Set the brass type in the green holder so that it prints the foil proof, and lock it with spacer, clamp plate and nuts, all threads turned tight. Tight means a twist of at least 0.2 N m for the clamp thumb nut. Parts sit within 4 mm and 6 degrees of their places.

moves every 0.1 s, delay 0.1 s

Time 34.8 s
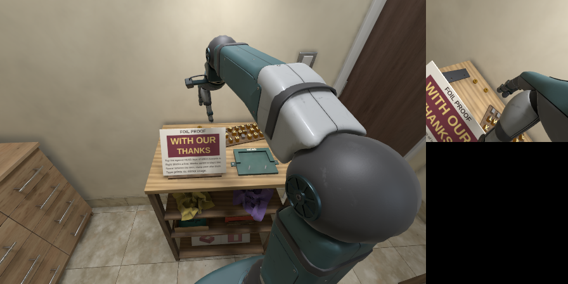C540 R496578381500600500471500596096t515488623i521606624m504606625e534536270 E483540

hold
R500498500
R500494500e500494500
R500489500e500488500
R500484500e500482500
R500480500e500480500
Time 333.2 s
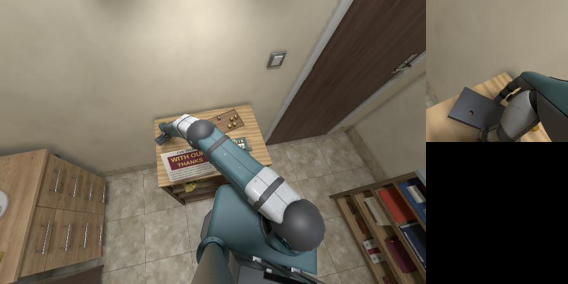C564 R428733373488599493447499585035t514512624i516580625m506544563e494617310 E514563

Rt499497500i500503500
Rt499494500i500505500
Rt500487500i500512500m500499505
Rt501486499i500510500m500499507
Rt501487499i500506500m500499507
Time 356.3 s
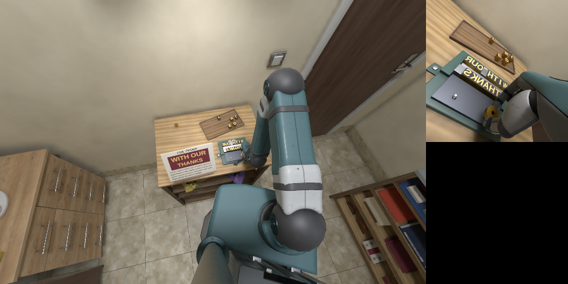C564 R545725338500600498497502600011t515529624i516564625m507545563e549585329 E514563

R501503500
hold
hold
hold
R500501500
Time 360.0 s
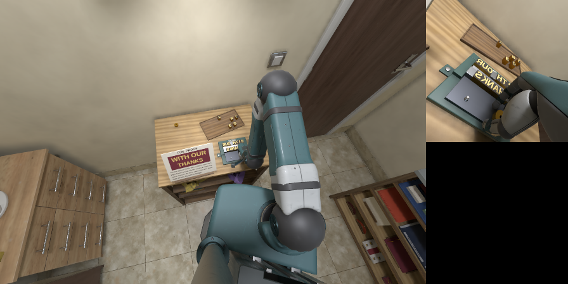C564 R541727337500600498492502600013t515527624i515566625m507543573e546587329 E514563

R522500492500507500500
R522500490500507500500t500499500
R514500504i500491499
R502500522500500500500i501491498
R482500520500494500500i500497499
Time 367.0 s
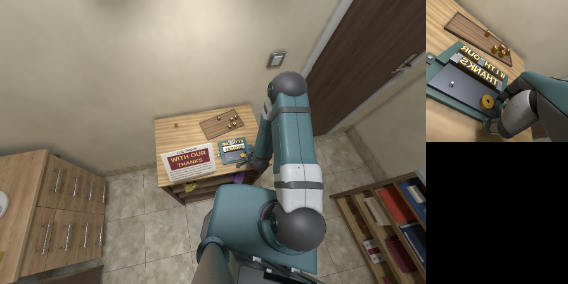C564 R549727338500600499502501600013t515527624i515566625m507543574e553589330 E514563

R468500505500490500500i500501500
R475500492500492500500t504502500
R491500486t506506500
R509500488500503500500t502503500
R520500493500506501500t501501500
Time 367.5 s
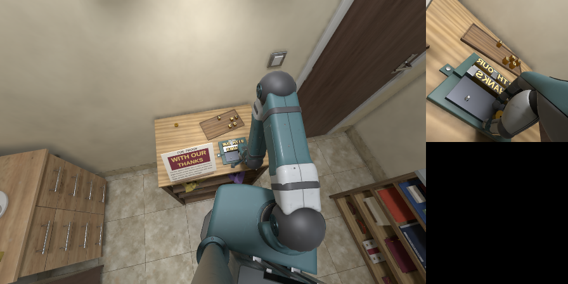C564 R541727337500600498492502600013t515527625i515566625m507543574e546588329 E514563

R522500493500507500500
R521501490499507500500t500499500
R514500504i500491499
R502500522500500500500i500491499
R483500520500494500500i500496500
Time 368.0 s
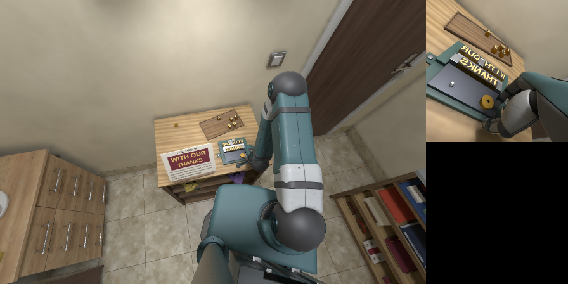C564 R549727338500600498502502600013t516527625i515567626m507543574e553588330 E514563

R468500505500490500500i500501500
R475500491500492500500
R491500486t504506499
R508500489500503501500
R520500494500507501500t500501500
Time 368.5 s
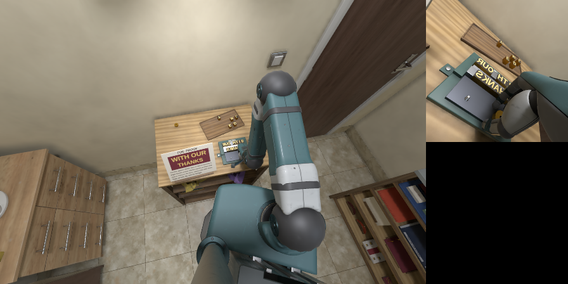C564 R541727337500600498492502600013t515527624i515566625m507543574e546588329 E514563

R523500492500507500500
R521501489500506500500i500495499
R513500504499504500500i500492499
R502500522499500500500i501491499
R483500520500494500500i500496500
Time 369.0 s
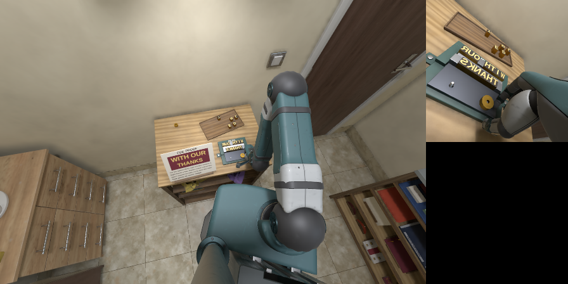C564 R549727337499600498502502600013t515527625i515567625m507543574e553589330 E514563

R469500505500490500500i500500499
R475500492500492500500i500502500
R490500486t505506499
R508500488500503500500
R520500494500506501500t501501500
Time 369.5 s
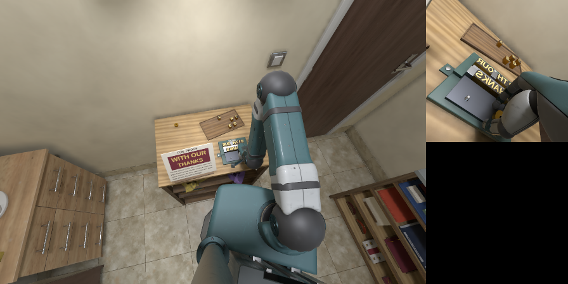C564 R541727337500600498492502600013t515527624i515566625m507543574e546588329 E514563

R522500493500507500500
R521500490500507500500t499499500i499495499
R514501503i499491499
R503500520500500500500i500491499
R483500519500494500500i501496499
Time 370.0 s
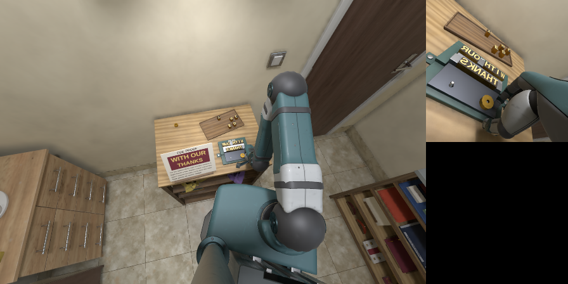C564 R549727336499600498502502600013t515527624i515568626m507543574e553589330 E514563

R468500506500490500500i500500499
R475500493500492500500i500502500
R491499489t505506500
R508500491500503500500t502503500
R519500495500506501500t501501500
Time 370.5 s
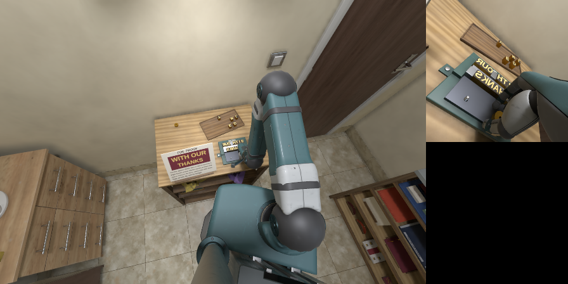C564 R541727338501600498492502600013t515526624i515565625m507543574e546588329 E514563

R522500494500507500500
R521500492500507500500
R514500504i500494499
R503500517500500500500i501494499
R483500516499494500500i500499500
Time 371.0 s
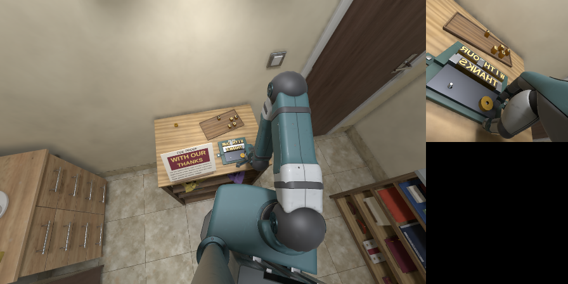C564 R549727337499600499502501600013t515527624i515567625m507543574e553589330 E514563

R468500504499490500500
R474500494500492500500
R491500489t504506499
R508500490500503500500t501502500
R520500494500506501500
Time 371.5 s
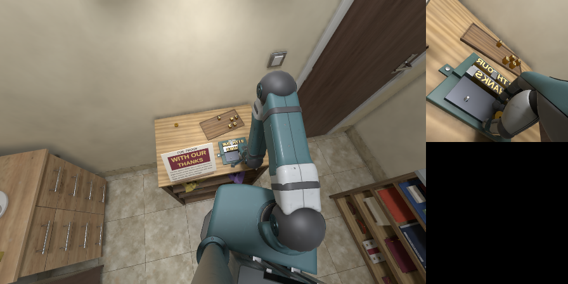C564 R541727338500600498492502600013t515527624i515566625m507543574e546588329 E514563

R522500494500507500500
R521500490500507500500
R514500491i500493499
R506500496i501493499
Ri500497500
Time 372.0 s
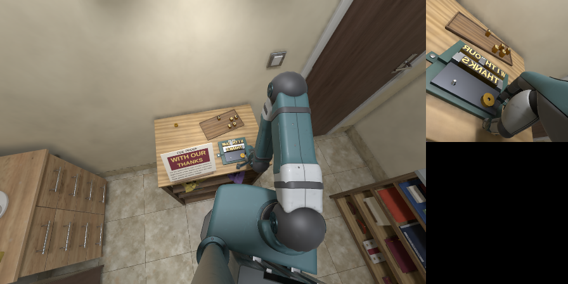C564 R549727334499600498502502600013t515528625i515568626m507543574e553589330 E514563

Ri500501500
R501500500
Ri500501500
hold
R501500500
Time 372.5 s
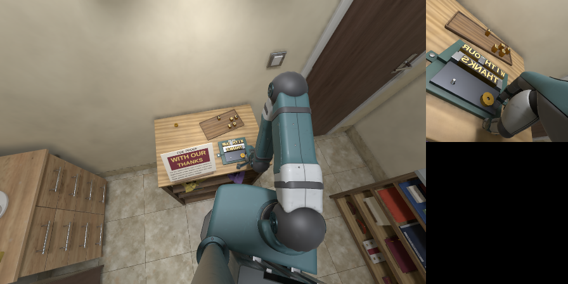C564 R550727334500600498502502600012t515528625i515566625m507543574e554589330 E514563

hold
hold
hold
R499500507t500495500i500505500
R498500513500499500500
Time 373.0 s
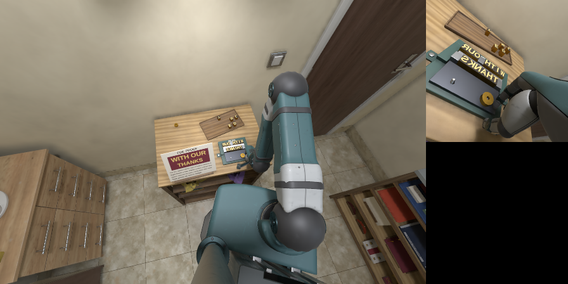C564 R550727334500600498503502600012t515528625i515566625m507543574e554589330 E514563

R494500511500498500500
R490500505500496499500
R491500500500492496500
R494500499501488493500
R495500499502483490500
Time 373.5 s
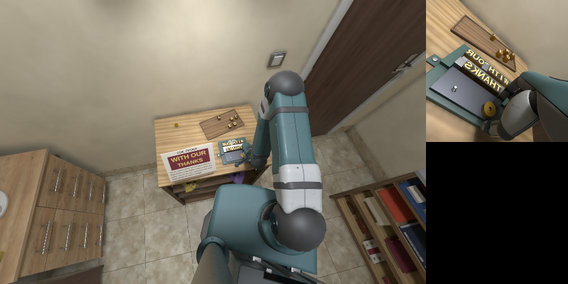C564 R547727338504600499493502600019t515523625i515571625m507543574e551588330 E514563

R495501499503480488500
R495501499504480487500
R495501499505481487500
R496501499505483489500
R496501499504487491500
